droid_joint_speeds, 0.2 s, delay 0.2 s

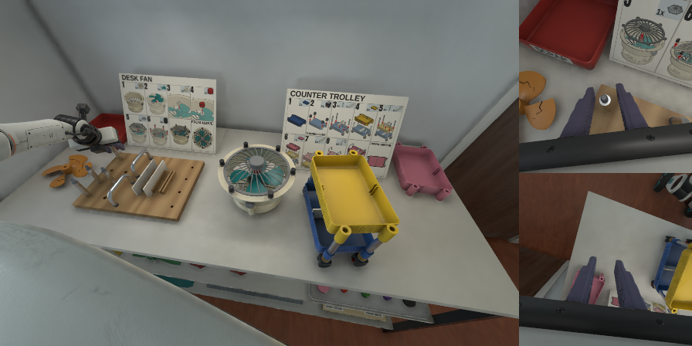R joints 119 36 -116 42 -68 102 159, 577 -407 385, 0 0 -100, -42 91 0, 32. L joints 64 73 -96 45 -90 27 -154, 477 805 71, 43 44 -79, 71 -71 0, 38. Torso joints 371. Base. Head 23 48. Camera 143 31 598, 62 26 -74, 39 -92 0

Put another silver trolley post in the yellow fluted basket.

[0.00, 0.00, 0.00, 0.00, 0.00, 0.00, 0.00, 0.75, 0.01, 0.01, 0.00, 0.01, 0.00, 0.01, 0.00, 1.00, 0.000, 0.000, 0.000, 0.00, 0.00, 0.00]
